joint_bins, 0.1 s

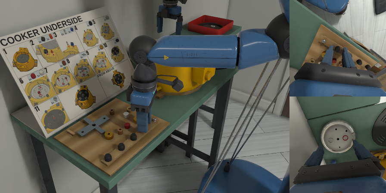R joints 14 22 64 0 -86 -92, 549 -335 74, 0 0 -100, -98 21 0, 94. L joints 14 -8 94 0 -85 -2, 368 286 29, 0 0 -100, -21 98 0, 31. Torso joints 785. Base. Camera 88 840 520, 38 -75 -54, -89 -45 0

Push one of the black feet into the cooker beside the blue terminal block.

128 128 128 128 128 128 255 128 128 126 128 129 128 83 128 128 128 128
